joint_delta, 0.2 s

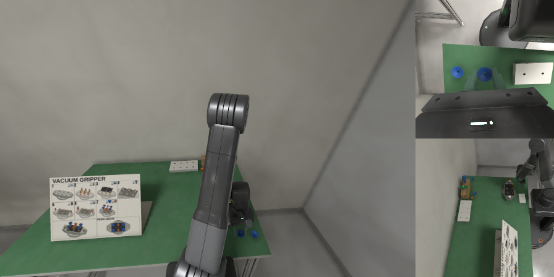R joints 24 39 125 -16 30 163, 253 -187 909, -25 -3 -97, -14 99 0, 32. Torso joints 533. Base. Camera -79 -9 1601, 87 -7 -49, -8 -100 0

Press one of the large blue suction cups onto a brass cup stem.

R419462480543561501490 B500500500
